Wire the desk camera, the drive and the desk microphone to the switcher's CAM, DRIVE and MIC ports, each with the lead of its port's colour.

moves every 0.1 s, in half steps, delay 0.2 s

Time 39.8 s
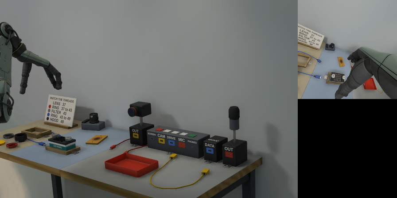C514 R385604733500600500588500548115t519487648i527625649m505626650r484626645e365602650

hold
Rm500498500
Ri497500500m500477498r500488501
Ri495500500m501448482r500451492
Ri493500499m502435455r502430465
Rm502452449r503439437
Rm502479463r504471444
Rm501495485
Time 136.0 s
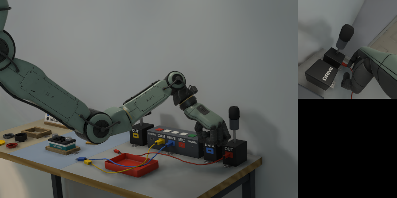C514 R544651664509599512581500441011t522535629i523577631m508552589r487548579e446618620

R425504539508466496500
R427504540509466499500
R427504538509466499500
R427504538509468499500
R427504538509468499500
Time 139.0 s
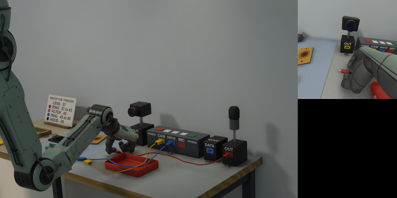C514 R460669711475589538584500554011t522535629i523577631m508552589r487548579e406642599

hold
R500502500
hold
Rt500501500i500498500
R500504500t500505500i501495500
R499504502
Ri500495500
Ri500495500
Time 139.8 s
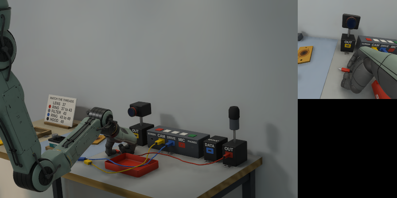C514 R460670711475589539584500554007t523537628i524574631m508552589r487548579e406642599

R500504500i500495500
Rt499501500i500495500
Rt499503500i500495500
Rt499500500i500499499
Rt500504498i501496497m500500498r500500498
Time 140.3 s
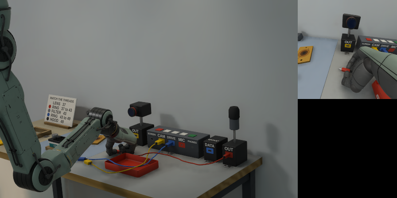C514 R460670711475589539584500554001t523540628i524568631m508552589r487548579e406643599

R500506500t500508496i501493495m500500496r500500496
Rt500510496i502490495
Rm500500496r500500496
R500500500t500511496i502489495m500500496r500500497
R500486500t501518491i503483490m500500496r500500497
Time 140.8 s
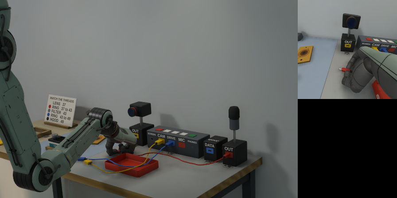C514 R460670711475589539584500554000t523541627i525567630m508553585r487548575e406643599

R502468501498502499500t502519490i504482488m500500496r500501497
R508442496498508499500t502517492i503484490m500500496r500501497
R516424490499516502500t502512495i502487493r500501497
R524424484498526506500t502510496i502489494m500500497r500501497
R533434477496532505500t501512494i501487492m500501497r500501497
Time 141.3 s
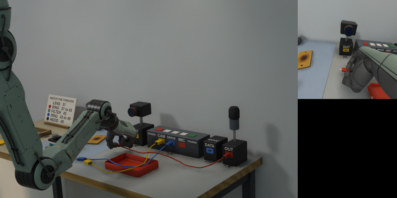C514 R462659710477589540588501548000t523542628i526567631m508553579r487549570e407642602

R539454470496534505500t501514493i500486491r500501498
R540472467496534505500t502517492i502484490r500502499
R539484462496534505500t503519490i504482488
R541490458498534506500t503521489i504480487
R542496459498534506500
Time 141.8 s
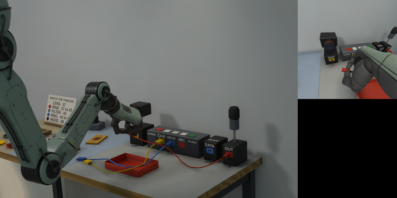C514 R472647702486589543598507518000t522542628i525567631m508554576r486552567e410640606

R542498459498534506500t503519490i504481488
R541500458498534506500t503519489i504481486
R541500456498534506500t502517491i503482488
R541500456500534506500t502515492i503484490m500501499
R541500458500534506500t503517490i504482488
